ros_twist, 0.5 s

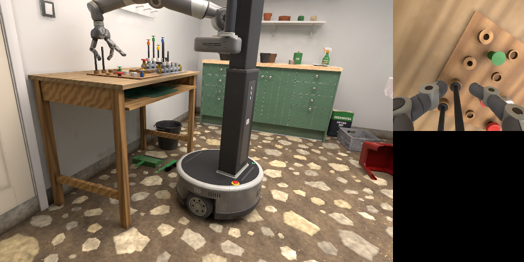R 707 342 944, -6 -5 -100, -77 -64 8, 33, tips 0 -30 175, 30 123 159, 0 27 178, -30 124 157. Base. Camera -606 1357 999, 48 -81 -32, -85 -52 5

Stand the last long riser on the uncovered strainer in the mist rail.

twist: {linear: {x: -0.039, y: 0.047, z: -0.024}, angular: {x: 0.00, y: 0.00, z: 0.00}}
gripper: {position: 0.026}
thumb: {thumb_x: 0.000, thumb_y: 0.004, thumb_z: 0.001}
index: {index_x: 0.000, index_y: 0.001, index_z: -0.002}
middle: {middle_x: 0.000, middle_y: -0.004, middle_z: 0.001}
ring: {ring_x: 0.000, ring_y: 0.002, ring_z: -0.003}
cmd_vel: {linear: {x: 0.000, y: 0.000}, angular: {z: 0.000}}
